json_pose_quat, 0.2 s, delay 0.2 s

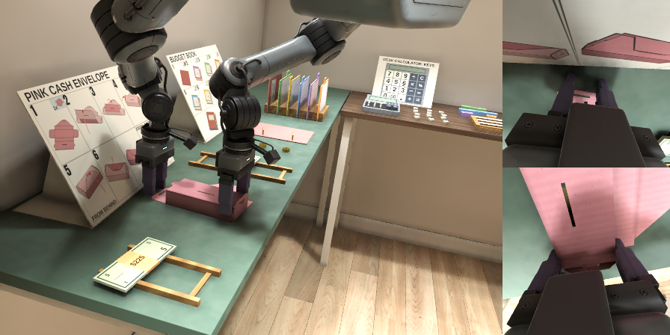R 281 -30 33, 0 0 -100, 29 -96 0, 82. L 489 28 12, 1 0 -100, 29 -96 0, 36. Base. Camera -310 694 489, 56 -74 -37, -77 -63 9
{"right": {"position": [0.281, -0.030, 0.033], "rotation": [0.001, 0.989, 0.146, -0.002], "gripper": 0.082}, "left": {"position": [0.489, 0.028, 0.012], "rotation": [0.001, -0.989, -0.148, -0.007], "gripper": 0.036}, "base": [0.000, 0.000, 0.000]}

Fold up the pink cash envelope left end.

{"right": {"position": [0.283, -0.030, 0.033], "rotation": [0.002, 0.989, 0.145, 0.000], "gripper": 0.078}, "left": {"position": [0.481, 0.026, 0.013], "rotation": [-0.001, -0.989, -0.148, 0.018]}}
